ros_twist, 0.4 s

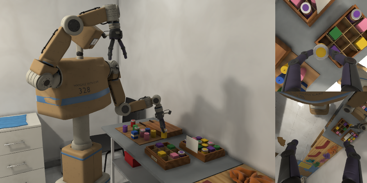R 239 57 709, 14 0 -99, 0 100 0, 126, tips 0 -74 146, 0 74 147. L 333 513 155, 26 8 -96, 28 -96 0, 37, tips 0 27 146, 0 -27 146. Base. Camera 947 -972 781, -48 85 -21, 87 50 1

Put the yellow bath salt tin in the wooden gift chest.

right_twist: {linear: {x: 0.000, y: 0.000, z: 0.000}, angular: {x: 0.00, y: 0.00, z: 0.00}}
right_gripper: {position: 0.126}
right_thumb: {thumb_x: 0.000, thumb_y: 0.000, thumb_z: 0.000}
right_index: {index_x: 0.000, index_y: 0.000, index_z: 0.000}
left_twist: {linear: {x: 0.053, y: -0.026, z: -0.048}, angular: {x: 0.00, y: 0.00, z: -0.14}}
left_gripper: {position: 0.022}
left_thumb: {thumb_x: 0.000, thumb_y: 0.000, thumb_z: 0.000}
left_index: {index_x: 0.000, index_y: 0.000, index_z: 0.000}
cmd_vel: {linear: {x: 0.000, y: 0.000}, angular: {z: 0.000}}
